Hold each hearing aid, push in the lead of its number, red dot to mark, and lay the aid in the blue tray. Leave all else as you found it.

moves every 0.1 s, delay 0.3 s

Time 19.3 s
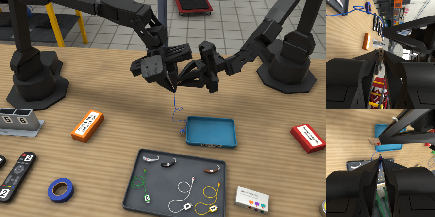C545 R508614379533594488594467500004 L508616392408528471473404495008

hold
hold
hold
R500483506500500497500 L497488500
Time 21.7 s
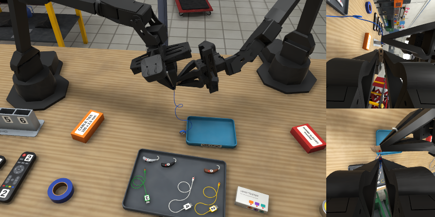C545 R507615382532594492595468498004 L508616392408528471472404495008

R500484504499499497500 L498486499499500504500
R500485504500499497500 L498485500500500505500
R500486506
R501485506501499497500 L498486499
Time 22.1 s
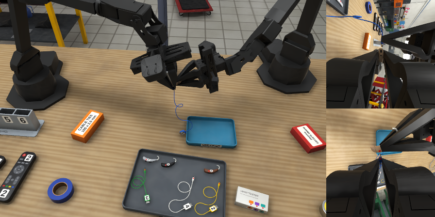C545 R507615382532594492595468498004 L508616392408528471472404495008

R501485506
R501485506
R501485505500498497500
hold
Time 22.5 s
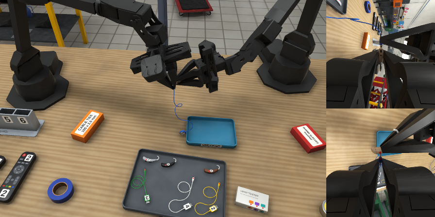C545 R507615383532595493595468498004 L508616392408527472474404494008

hold
hold
R502484505498500496500 L499488496
R503483506496500496500 L500488495499499503500
R503482508494500496500 L500488494
